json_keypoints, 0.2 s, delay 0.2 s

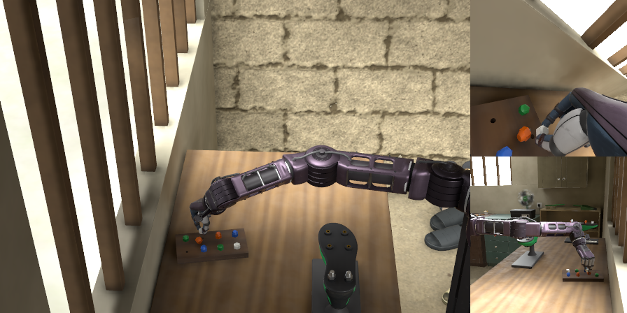R 335 -726 53, 0 0 -100, -36 -93 0, 4, tips 12 26 104, 14 49 105, 6 38 52, -8 35 48, -18 34 44. Base. Camera 1629 211 1451, -68 -43 -59, -52 85 -3
{"arm": {"points": [335.4, -725.3, 173.2, 339.3, -714.2, 53.2, 330.3, -737.0, 53.3], "thumb": [12.2, 26.2, 104.3], "index": [13.8, 48.6, 105.4], "middle": [5.8, 37.9, 52.4], "ring": [-8.3, 34.6, 47.9], "little": [-18.1, 34.1, 43.5]}, "base": [0.0, 0.0, 0.000]}

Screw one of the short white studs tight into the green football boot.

{"arm": {"points": [363.0, -705.7, 219.4, 365.9, -696.3, 99.4, 359.3, -715.2, 99.4], "thumb": [17.2, 48.2, 95.3], "index": [17.4, 26.8, 94.8], "middle": [5.8, 37.9, 52.3], "ring": [-8.3, 34.8, 47.6], "little": [-18.1, 35.1, 42.5]}, "base": [0.1, 0.2, 0.000]}
